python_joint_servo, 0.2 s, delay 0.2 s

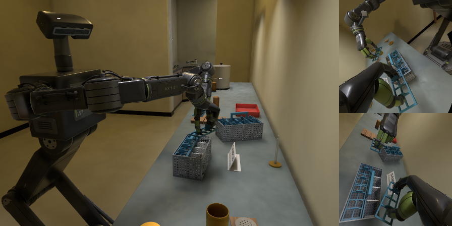R joints 99 10 -96 66 104 -52 -5, 575 80 215, -1 1 -100, 50 87 1, 53, tips 15 12 124, 23 80 125, 6 80 125, -10 43 56, -22 42 51. L joints 72 47 -43 60 100 -108 -77, 517 348 210, -1 0 -100, 6 100 0, 53, tips 16 -10 125, 24 -78 126, 5 -78 125, -10 -43 56, -22 -42 51. Torso joints 387. Base. Camera 684 -760 530, -27 92 -29, 96 28 -3
right.servo_j([1.724, 0.174, -1.682, 1.159, 1.809, -0.900, -0.091])
right.gripper.move(0.053)
right.move_thumb(0.015, 0.012, 0.124)
right.move_index(0.023, 0.080, 0.125)
right.move_middle(0.006, 0.080, 0.125)
right.move_ring(-0.010, 0.043, 0.056)
right.move_little(-0.022, 0.042, 0.051)
left.servo_j([1.260, 0.822, -0.755, 1.046, 1.748, -1.884, -1.351])
left.gripper.move(0.053)
left.move_thumb(0.016, -0.010, 0.125)
left.move_index(0.024, -0.078, 0.126)
left.move_middle(0.005, -0.078, 0.125)
left.move_ring(-0.010, -0.043, 0.056)
left.move_little(-0.022, -0.042, 0.051)
torso.move(0.387)
base.move(0.000, 0.000, 0.000)

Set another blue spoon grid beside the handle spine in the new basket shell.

right.servo_j([1.719, 0.136, -1.670, 1.118, 1.809, -0.911, -0.114])
right.gripper.move(0.039)
right.move_thumb(0.017, 0.035, 0.120)
right.move_index(0.022, 0.069, 0.124)
right.move_middle(0.006, 0.069, 0.123)
right.move_ring(-0.010, 0.044, 0.055)
right.move_little(-0.022, 0.042, 0.050)
left.servo_j([1.260, 0.822, -0.755, 1.047, 1.749, -1.884, -1.350])
left.gripper.move(0.039)
left.move_thumb(0.015, -0.034, 0.121)
left.move_index(0.024, -0.067, 0.124)
left.move_middle(0.005, -0.067, 0.123)
left.move_ring(-0.010, -0.043, 0.055)
left.move_little(-0.021, -0.041, 0.051)
